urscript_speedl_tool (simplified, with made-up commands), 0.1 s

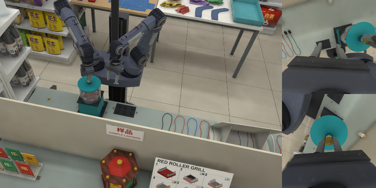R -250 1124 1150, -1 100 -1, 40 0 -92, 27. L -94 1074 1094, -10 98 -18, -87 0 49, 48. Base. Camera 1457, 6 74 68, 100 -8 0

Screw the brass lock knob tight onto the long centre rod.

right: speedl(in_tool([-0.001, -0.008, 0.000, 0.01, 0.01, 2.14]), a=5)
right: rq_move(255)
left: speedl(in_tool([0.000, 0.000, 0.000, 0.00, 0.00, 0.00]), a=5)
left: rq_move(143)
set_base([0.000, 0.000, 0.00])
